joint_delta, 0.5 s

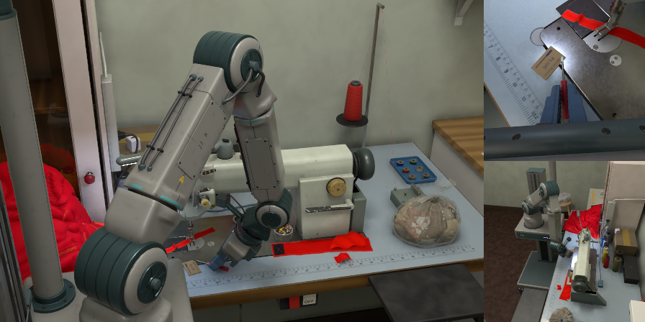R joints -47 45 -8 124 -115 -45 12, 256 328 16, -49 32 -81, 54 84 1, 9. Torso joints 499. Camera 85 -789 913, 17 85 -49, 98 -20 0

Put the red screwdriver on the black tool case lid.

R498460484514471481525491
